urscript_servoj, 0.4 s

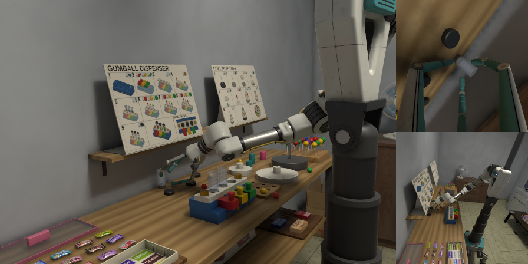R joints 34 19 -69 79 -6 -42 61, 709 24 853, 75 25 -62, 58 20 79, 54, tips 0 -34 199, 29 17 200, -29 17 200. Torso joints 502. Base. Camera -307 808 1235, 72 -68 -16, -69 -72 -4
servoj([0.5853, 0.3350, -1.2085, 1.3833, -0.1087, -0.7306, 1.0679])
rq_move(176)
set_thumb([0.000, -0.034, 0.199])
set_index([0.029, 0.017, 0.200])
set_middle([-0.029, 0.017, 0.200])
set_torso([0.502])
set_base([0.000, 0.000, 0.0000])

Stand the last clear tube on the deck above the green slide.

servoj([0.6221, 0.2835, -1.2063, 1.2837, -0.0843, -0.6897, 1.0497])
rq_move(209)
set_thumb([0.000, -0.025, 0.199])
set_index([0.020, 0.012, 0.199])
set_middle([-0.021, 0.012, 0.199])
set_base([0.000, 0.000, -0.0001])
